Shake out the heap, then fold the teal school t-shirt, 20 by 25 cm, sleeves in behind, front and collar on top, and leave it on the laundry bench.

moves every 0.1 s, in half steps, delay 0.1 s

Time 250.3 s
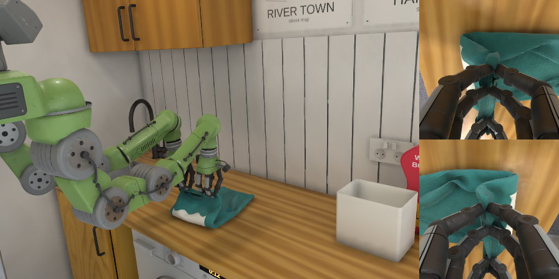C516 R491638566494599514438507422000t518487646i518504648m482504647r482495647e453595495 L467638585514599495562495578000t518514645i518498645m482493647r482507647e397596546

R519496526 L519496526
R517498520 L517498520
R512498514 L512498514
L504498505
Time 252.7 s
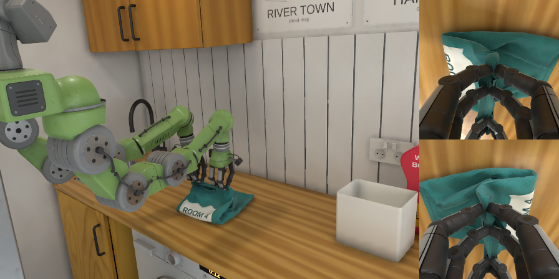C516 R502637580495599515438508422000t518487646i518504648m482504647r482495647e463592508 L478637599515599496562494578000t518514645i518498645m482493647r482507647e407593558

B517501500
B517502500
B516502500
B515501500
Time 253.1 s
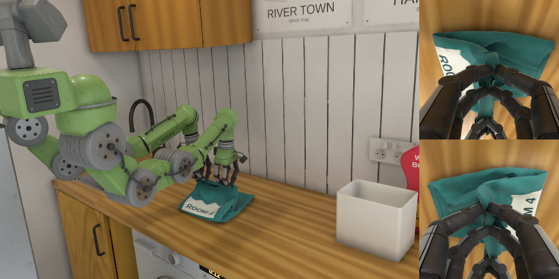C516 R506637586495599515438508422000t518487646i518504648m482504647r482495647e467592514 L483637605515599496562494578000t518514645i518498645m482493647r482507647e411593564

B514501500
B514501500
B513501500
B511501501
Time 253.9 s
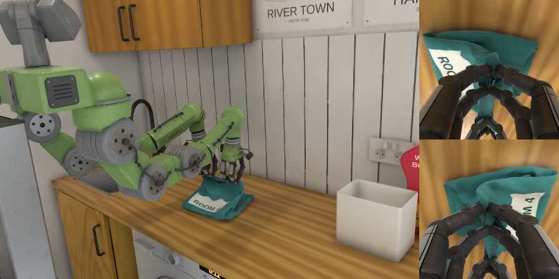C516 R512637593495599515438508422000t518487646i518504648m482504647r482495647e472592521 L488637612515599496562494578000t518514645i518498645m482493647r482507647e417593571

hold
hold
hold
hold
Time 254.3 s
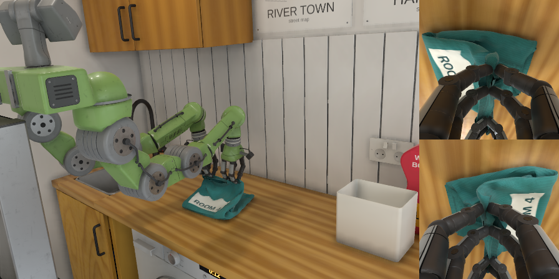C516 R512637593495599515438508422000t518487646i518504648m482504647r482495647e473592521 L488637612515599496562494578000t518514645i518498645m482493647r482507647e417593571

R501498502502500499500 L500498503502500499500
R505498506503500497500 L505498509503500497500
R510500512505500496500 L510500512505500496500
R513500518506502495500 L513500515506500495500
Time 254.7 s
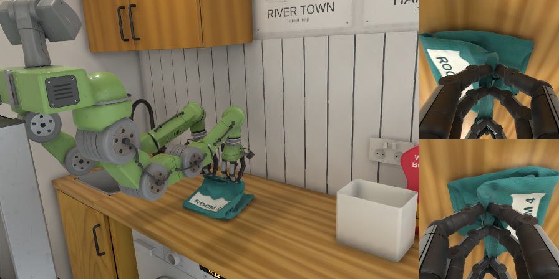C516 R513638595496599516438510422000t518487646i518504648m482504647r482495647e473592522 L490637614516599498562492578000t518514645i518498645m482493647r482507647e418593572

R514500520508502494500 L513502518506498492500
R513502518508502494500 L514500520506498492500
R514504517505500493500 L513502518506500495500
R514504517505500493500 L513502518508500494500
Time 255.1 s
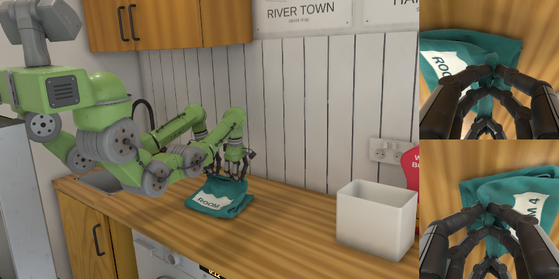C516 R517638599500598520438516423000t518487646i518504648m482504647r482495647e474592523 L493638618520598502561486578000t518514645i518498645m482493647r482507647e419593573

R514504517508500494500 L513506518508500494500
R514506517508502494500 L513506518508498494500
R513508515508502494500 L514506517506498492500
R511508517508500494500 L513510515506500492500
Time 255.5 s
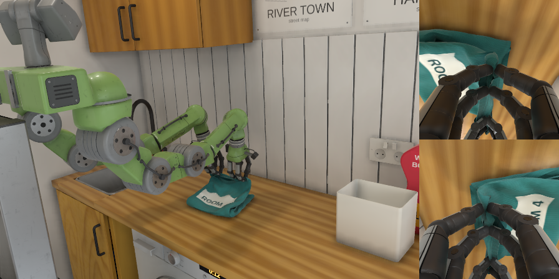C516 R520640604504597525438522425000t518487646i518504648m482504647r482495647e475592524 L497640623525597506559480578000t518514645i518498645m482493647r482507647e419594574

R512512514508500494500 L510512515506500495500
R512512514506502495500 L510514515506500495500
R512514514506502495500 L510514515506500495500
R512516514506500495500 L510514512506500495500
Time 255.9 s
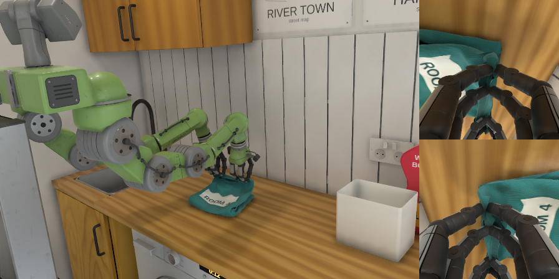C516 R523643607508595529438527426000t518487646i518504648m482504647r482495647e475593525 L499643627528595510559475577000t518514645i518498645m482493647r482507647e420595575

R509518511505500493500 L509516511506500495500
R509518511505500493500 L508520512506498495500r500464476
R508518512506500495500 L508518512505498493500
R508518509506500495500 L508518509505500493500
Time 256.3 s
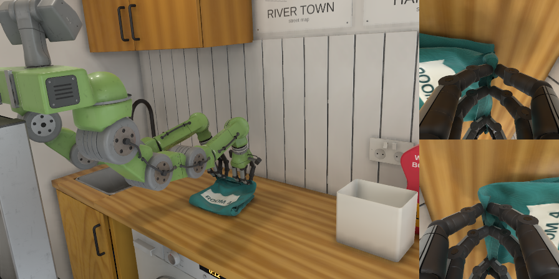C516 R525647611511594532440532427000t518487646i518504648m482504647r482495647e475594526 L502647630531594514557470576000t518514645i518498645m482494647r482507647e420597575

R507516505505502496500 L505514506505500496500
R503510503 L504510505503500497500
R501504502503500497500 L501504502
L497502500502500499500
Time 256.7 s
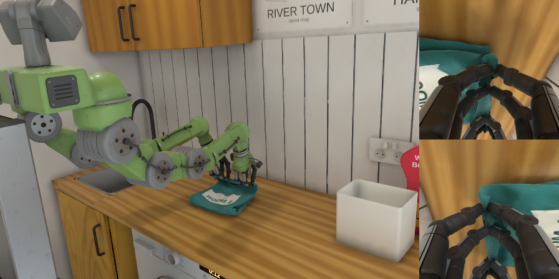C516 R527650612513593534440535428000t518487646i518504648m482504647r482495647e475595526 L503650631533593515557467576000t518514645i518498645m482494647r482507647e420597575

hold
hold
L497498497
hold
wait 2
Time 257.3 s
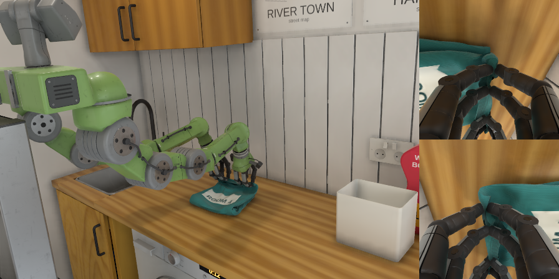C516 R527650612513593535440535428000t518487646i518504648m482504647r482495647e475596526 L503650631533593516557467575000t518514645i518498645m482494647r482507647e420598575

hold
R499500498 L497500500
R500504500502500499500 L498502501502500499500
R501506504503500497500 L500506506503500497500
R502510506503500497500 L501510507505500496500
R502510506505500496500 L501510510
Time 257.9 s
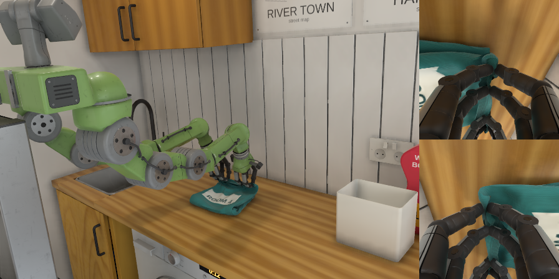C516 R527651613514592536441537428000t518487646i518504648m482504647r482495647e475596526 L503651632534592517556465575000t518514645i518498645m482494647r482507647e420598575

R502510506 L499510508505498496500
R500512506503502497500 L499508508
R502508506503502495500 L501510507505500496500
R502510506503500495500 L501510510503500495500m500532478
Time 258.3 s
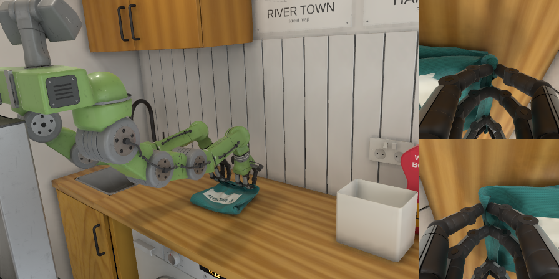C516 R528654615516591537441539430000t518487646i518504648m482504647r482495647e475596527 L504653635536591519555462575000t518514645i518498645m482497646r482505646e419599576

R502510506505500496500 L499512508505500496500
R501508504 L500508506
R500506503503500497500 L500504503503500497500m500533477
hold
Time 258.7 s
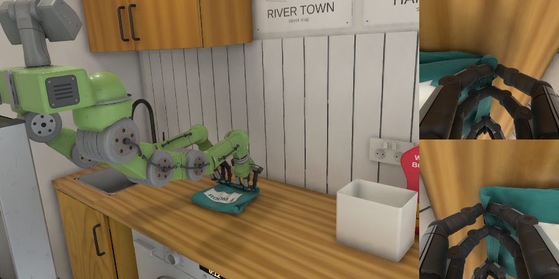C516 R529656617518590539442542431000t518487646i518504648m482504647r482495647e475597527 L505656637538590521554460574000t518514645i518498645m482497646r482506647e419600576

hold
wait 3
Rt500521489i500469478m500471480r500531479 Lt500481490i500526483m500528481r500470480
Rt500510495i500488491m500489492r500513491 Lt500491496i500508494m500510493r500488492
Rt500497500i500509498m500509499r500492499 Lt500503500i500488500m500490499r500507498
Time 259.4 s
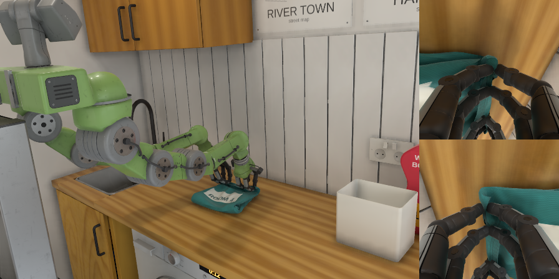C516 R529656617519590540442543431001t518487646i518504648m482504647r482495647e475597527 L505656637539590522554459573000t518514645i518498645m482497646r482506647e419601576

Rt500493501i500515499m500515500r500485500 Lt500506501i500482502m500483501r500513500
Rt500490501i500516499 Lt500508502i500481502
Ri500513501r500490501 Li500484502
Rt500498500i500505500 Lt500501501i500489501
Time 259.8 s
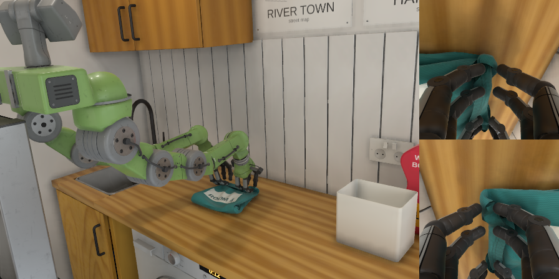C516 R529656617519590540442543431022t518480647i518518646m482517646r482482647e475597527 L505656637539590522554459573022t518520647i518481646m482483646r482517646e419601576

Li500499500
Ri500499500m500502500 Lt500499500i500503500
Rt500503499i500496499m500496499r500505498 Li500505500
Rt500506498i500491498m500490497r500511497
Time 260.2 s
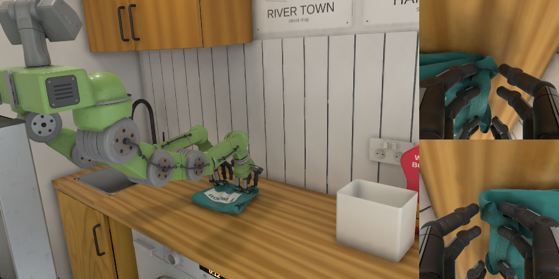C516 R529656617519590540442543431025t518480647i518521646m482519646r482480647e475597527 L505656637539590522554459573026t518520647i518478647m482480647r482519647e419601576

Rt500506498i500491497m500489497r500511497
Ri500494498m500493498r500507498
Rt500501500i500499500m500499500r500502500
Rt500500501i500502501m500502501r500498501
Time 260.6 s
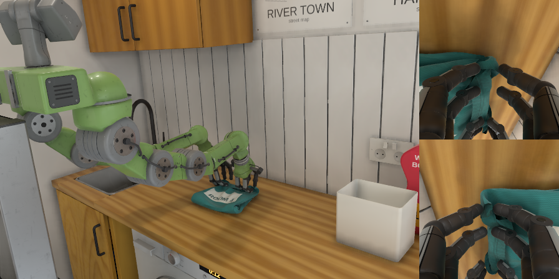C516 R529656617519590540442543431013t518485645i518514644m482510644r482490644e475597527 L505656637539590522554459573023t518520647i518480647m482480647r482519647e419601576

Rt500499501i500503502m500503502r500497502
Rm500503502
Rr500498501
hold
Rt500499501i500501501m500501501
Rr500499501
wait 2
R499496498i500501500m500502500r500499500 L499496498t500506500i500495500m500495500r500506500
R500492500t500496500i500504500m500506500r500494500 L500492500
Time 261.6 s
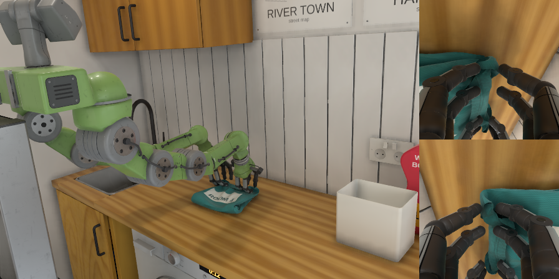C516 R529656617519590540442543431017t518483647i518516646m482513646r482486646e475597527 L505656637539590522554459573025t518521647i518480647m482479647r482520647e419601576

R501486502502500499500t500493500i500508500m500511500r500490500 L501486502502500499500
R501482502t500492500i500508500m500511500r500490500 L501482504
R501478502502500499500r500493500 L500480503502500499500
R502476499502500499500 L498476501
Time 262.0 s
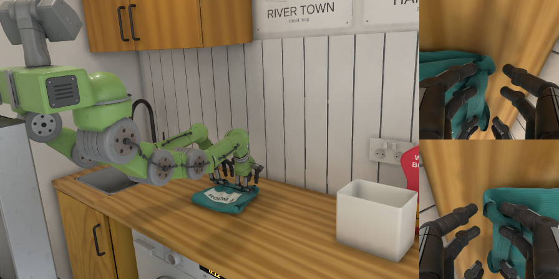C516 R530653618519589541442544431033t518476647i518524647m482524646r482477646e475595527 L506653638539589523554458573034t518525647i518475647m482475647r482525647e419599576

R500476497 L497478500
R498478494 L497476500500500497500
R498478494 L496476498
R499478496 L495478497
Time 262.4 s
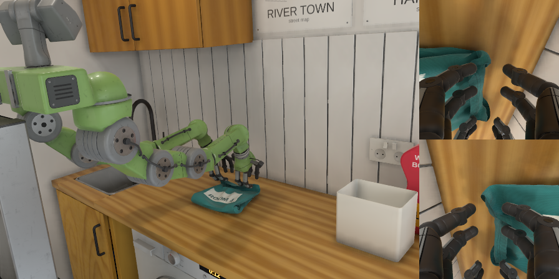C516 R530649618520589541442544431034t518475647i518525647m482525646r482475646e475595527 L505649638540589523553457573034t518525647i518475647m482475647r482525647e419599576

R500478494501500502500 L496478498
R500476494 L493480498497500500500
R499480493501500502500 L496480498
R498484494 L496484498
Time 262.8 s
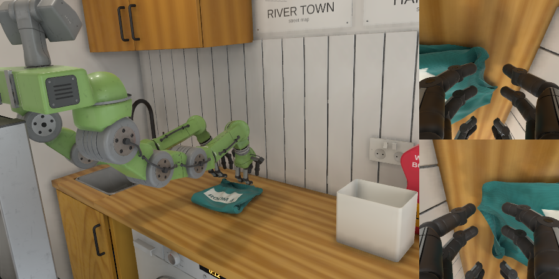C516 R531645618519589542442545432034t518475647i518525647m482525646r482475646e476594527 L505645638541589522553458573034t518525647i518475647m482475647r482525647e419598577

L496490498
hold
R497498497 L497498497
hold
Rt500499500i500501500r500499500
R501490489t500494500i500506500m500506500r500493500 L492490499t500505500i500494500m500494500r500506500
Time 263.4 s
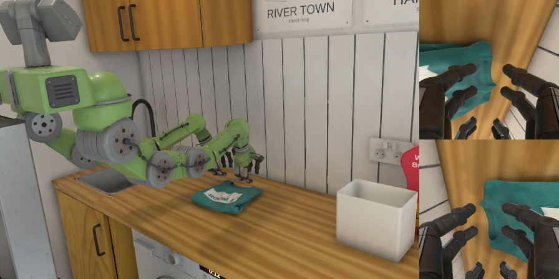C516 R531644617519589542442544432034t518475647i518525647m482525646r482475646e476594526 L505644638540589522553458573034t518525647i518475647m482475647r482525647e419598577

R503478479t500488500i500512500m500512500r500488500 L480478501t500511500i500488500m500488500r500511500
R506462461t500484500i500516500m500517500r500484500 L465462506503502500500t500516500i500484500m500484500r500516500
R507448447t500482500i500518500m500518500r500482500 L452450509t500517500i500482500m500482500r500518500
R508442435500502500500t500482500i500519500m500519500r500481500 L441444511501502502500t500518500i500481500m500481500r500519500
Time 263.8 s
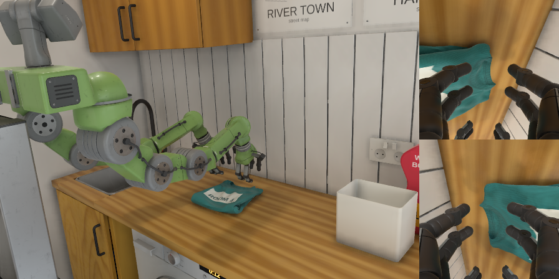C516 R532639612519589542442545432060t518461647i518537647m482538647r482463647e476597522 L500638640541589523554457572059t518538647i518463647m482463647r482537647e415599577

R509444430500504500500t500482500i500519500m500519500r500481500 L435446510501502502500t500518500i500481500m500481500r500519500
R506458424498504501500t500485500i500519500m500519500r500481500 L434458509t500519499i500481499m500481499r500519499
R505470420497504503500t500485500i500519500m500519500r500481500 L431470506500500503500t500518499i500481499m500481499r500519499
R503480417497506503500t500485500i500516500m500516500r500483500 L427480504t500513500i500483499m500483499r500517499
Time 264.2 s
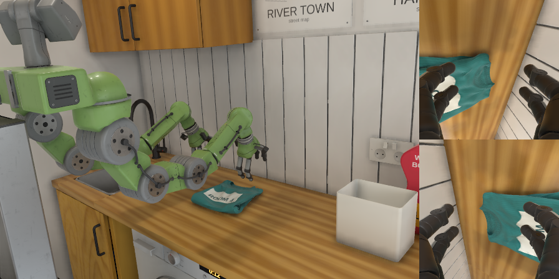C516 R534628598520589542440545433105t518440647i518561647m482561647r482440647e475601514 L487628641541588523554456572105t518561647i518440647m482441647r482560647e408601577

R503484414497506503500 L428484501500500503500
R499488412497508503500t500494500 L426488499498498504500t500505500r500505500
R496488412498508504500t500497500i500501500m500501500 L428488495497498505500
R495490413498510504500t500499500 L427490494497496505500
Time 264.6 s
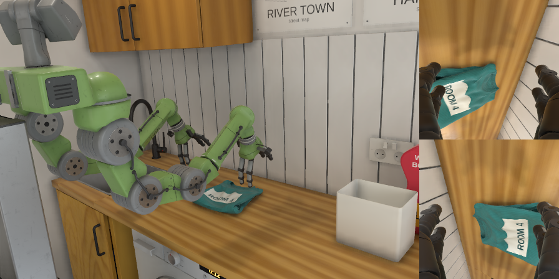C516 R534625580521589540437544436126t518427647i518574647m482574647r482425647e473606504 L472626642539589523555458572126t518573647i518426646m482426646r482574646e401605575

R495492413497510505500 L428492493497496505500
R492494413498512507500 L430494491497496505500
R490494411498512507500 L430494491495496504500
R489496412496514508500 L432494487494494505500
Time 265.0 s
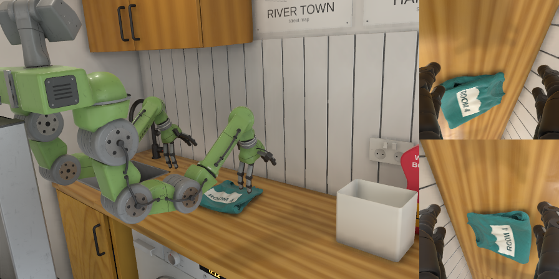C516 R533624562521590538430541441126t518426647i518574647m482574647r482425647e470609494 L458624640536591523554460574126t518574647i518426646m482426646r482574646e393607573

R487496414496514508500 L430496486494494505500
R485498414496514508500 L432498484494494505500
R485498414498514507500 L433498483494494505500
R485498424498512507500 L442498484494494505500e477504488
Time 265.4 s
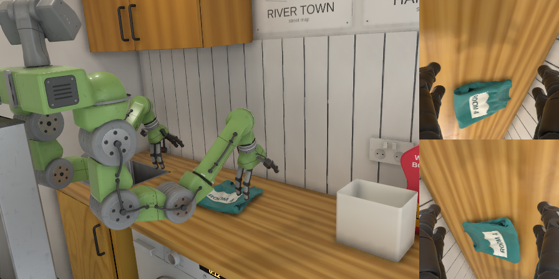C516 R531623544520591535423537448126t518426647i518574647m482574647r482425647e466611485 L444623637532592521551464578126t518574647i518426646m482426646r482574646e387607569

R488500439498510507500 L454498486495494504500
R493500464 L471500490
R497502484
R499500496498502501500 L497500500
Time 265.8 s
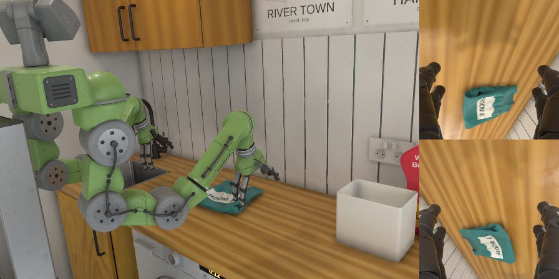C516 R529623533519592534419535453126t518426647i518574647m482574647r482425647e463611481 L435623634530593520550467580126t518574647i518426646m482426646r482574646e384608567

hold
Rm500499500r500501500 Lt500499500i500501500m500501500r500499500
R501500504499498498500t500506500i500494500m500494500r500507500 L500500497t500493500i500507500m500507500r500493500
R503500513497494500500t500512500i500488500m500488500r500512500 L505500496498500501500t500488500i500513500m500513500r500488500
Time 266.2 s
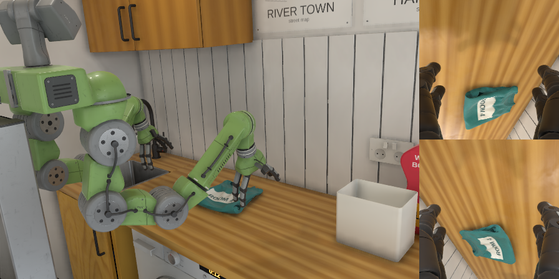C516 R529623534519592533418534453126t518426647i518574647m482573647r482426647e463611482 L436623635530593520550467580126t518573647i518427646m482427646r482573647e384608567

R506502526494492500500m500489499r500510499 L513502494497500503500t500488500i500513500m500513500r500488500
R511504538494488500500t500509499i500490499m500490499r500509499 L520506493497500503500t500491500i500512500m500512500r500489500
R515508545493486498500t500506499i500490499m500489499r500510499 L523510493497502505500t500494500i500512500m500513500r500489500
R515510545492486499500t500506500i500490500m500488500r500511500 L523510493497502505500t500496500i500513500m500513500r500489500
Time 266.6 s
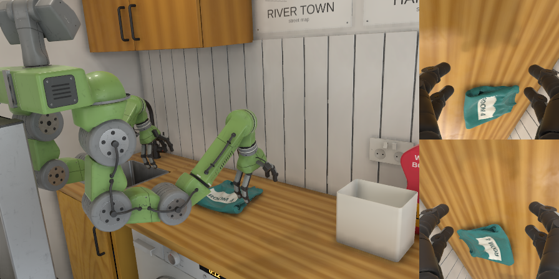C516 R531624540517594531422532446104t518440647i518560647m482559646r482440647e467608487 L439625634528594518550470581101t518559647i518442646m482442646r482559647e386607568

R512510545492486499500t500506500i500489500m500487500r500512500 L522510492497502505500t500495500i500512500m500513500r500489500
R511512543494486500500t500507500i500488500m500487500r500512500 L522512492t500493500i500512500m500513500r500489500
R509512542494486500500t500507500i500489500m500487500r500512500 L522514492497502503500t500492500i500512500m500512500r500488500
R509514542493488501500t500508500i500488500m500488500r500512500 L524516491497502505500t500491500i500512500m500512500r500488500
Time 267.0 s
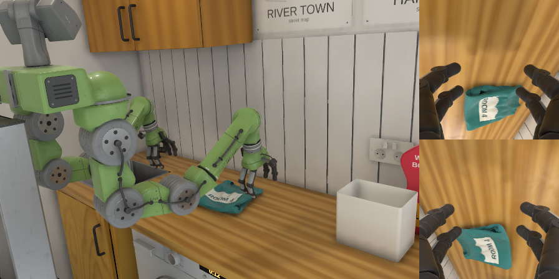C516 R534627550514595527428528436083t518448647i518546647m482544646r482454647e472605493 L444627633525596515552474581079t518552647i518457646m482458646r482545647e389606569

R508516543493488501500t500508500i500488500m500488500r500512500 L524516491495500507500t500491500i500512500m500512500r500488500
R509520545493486501500t500509500i500488500m500488500r500512500 L524520491497500505500t500490500i500512500m500512500r500488500
R508522540493488501500t500509500i500488500m500490500r500512500 L524522491497502505500t500491500i500505500m500505500r500488500
R505522540493488501500t500511500i500495500m500495500r500505500 L522524489495502507500t500488500i500505500m500505500r500495500
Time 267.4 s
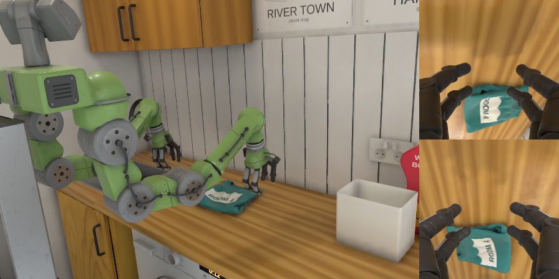C516 R536631559510597522434523428059t518458647i518533647m482530646r482468647e476602501 L449632631520597512554479581054t518541647i518471647m482472646r482532647e393606570

R503526537493490501500t500512500i500495500m500496500r500505500 L522524489495500507500t500488500i500503500r500495500
R500528537493490501500t500512500i500496500r500503500 L522528489497500505500t500495500i500501500m500501500
R498530535491490502500t500503499i500493498m500494499r500507498 L524532488495502507500t500494498i500513497m500512497r500487497
R496532532491492502500t500510497i500481494m500482495r500519494 L524534488496502508500t500497500i500501500m500501500r500499500
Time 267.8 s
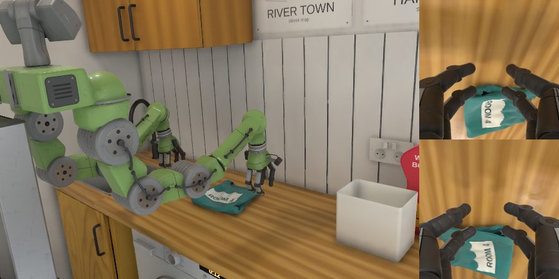C516 R537637567507598516440517422039t518472647i518526647m482525646r482474647e479599507 L454638629516598508556484582040t518530647i518474646m482474646r482525647e397606571

R493536529493494504500t500502500i500498500m500498500r500502500 L522536486496500508500t500493499i500507499m500507499r500493498
R489538525493496504500t500510499i500491498m500491498r500509498 L522538486496500508500t500486496i500514495m500514495r500486495
R486538520491498505500t500499502i500509503m500510503r500490503 L520540486495500510500t500499500i500496501m500496501r500504501
R485542513490498503500i500507502 L517542486495500510500i500493502r500508502
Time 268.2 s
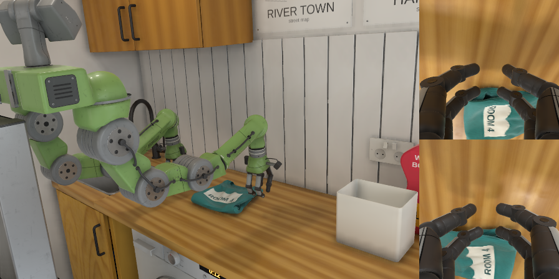C516 R535645573503599510443510419023t518478646i518517645m482516645r482483644e480598513 L459646627509599505557491582017t518519644i518486644m482486643r482514643e402606571

R485544510490500503500t500496501 L514542488496500508500
R485544510491500502500 L512542490496500508500
R486542509494500502500 L512544490496500508500
R484544509494500502500 L512544490
